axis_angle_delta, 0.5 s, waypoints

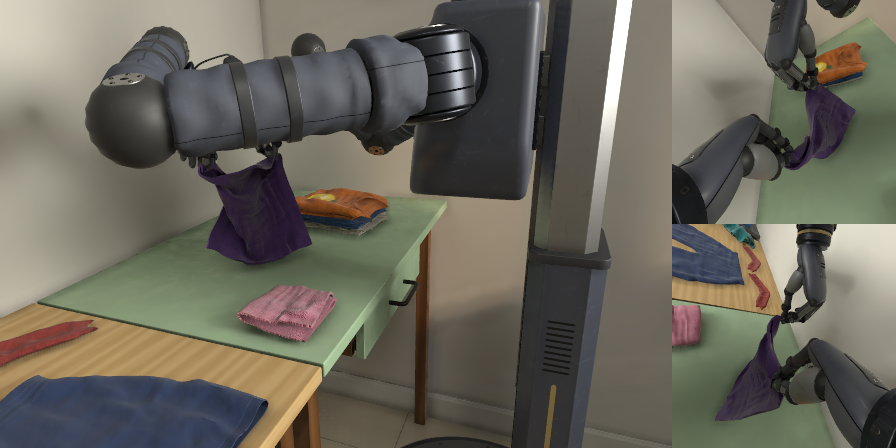R 461 -52 1037, 0 1 -100, 65 76 0, 0, tips 18 41 124, 23 52 126, 8 52 126, -12 47 122, -28 49 109. L 517 91 1038, 0 0 -100, -40 92 0, 0, tips 15 -48 121, 23 -59 126, 3 -53 125, -12 -49 122, -28 -50 109. Base. Camera -70 824 1201, 39 -87 -31, -92 -39 -4

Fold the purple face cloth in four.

right position: 0.0 -3.5 2.9; rotation: 0.00 0.00 1.00 9.6; thumb: 0.3 4.1 -2.6; index: -0.5 -2.6 -1.4; middle: -0.3 -1.3 -0.7; ring: 0.0 0.0 0.0; little: 0.0 0.0 0.0
left position: -3.4 -2.7 2.8; rotation: 0.00 -0.03 -1.00 6.2; thumb: 0.6 -3.0 -1.9; index: -0.3 2.6 -1.2; middle: 0.1 1.0 -0.6; ring: 0.0 -0.1 0.0; little: 0.0 0.0 0.0
base: 0.0 0.0 0.0
